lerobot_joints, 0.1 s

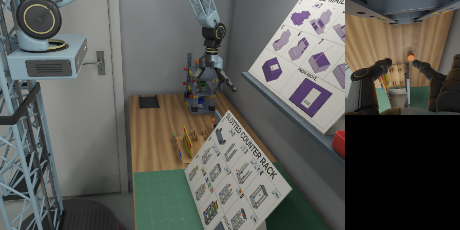R joints -12 53 7 94 -14 37 36, 732 199 989, -3 -6 -100, 99 -13 -2, 54, tips 0 -40 176, 30 125 157, 0 37 178, -30 125 157. Torso joints 715. Base. Camera 349 -1068 1509, 15 88 -45, 99 -15 3
{"j1.pos": -12.3, "j2.pos": 52.6, "j3.pos": 7.3, "j4.pos": 94.2, "j5.pos": -14.3, "j6.pos": 36.7, "j7.pos": 35.9, "grip.pos": 35, "thumb_x.pos": 0.0, "thumb_y.pos": -39.7, "thumb_z.pos": 175.5, "index_x.pos": 30.3, "index_y.pos": 124.9, "index_z.pos": 156.6, "middle_x.pos": 0.0, "middle_y.pos": 37.2, "middle_z.pos": 177.7, "ring_x.pos": -30.3, "ring_y.pos": 124.8, "ring_z.pos": 157.0, "t1.pos": 714.8, "forward.pos": 0.0, "left.pos": 0.0, "turn_left.pos": 0.0}

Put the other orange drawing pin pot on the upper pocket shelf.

{"j1.pos": -16.2, "j2.pos": 59.1, "j3.pos": 1.4, "j4.pos": 89.6, "j5.pos": -19.4, "j6.pos": 36.4, "j7.pos": 36.4, "grip.pos": 36, "thumb_x.pos": 0.0, "thumb_y.pos": -40.3, "thumb_z.pos": 175.5, "index_x.pos": 30.3, "index_y.pos": 125.0, "index_z.pos": 156.5, "middle_x.pos": 0.0, "middle_y.pos": 37.8, "middle_z.pos": 177.6, "ring_x.pos": -30.3, "ring_y.pos": 124.7, "ring_z.pos": 157.0, "t1.pos": 714.8, "forward.pos": 0.2, "left.pos": 0.0, "turn_left.pos": 0.0}
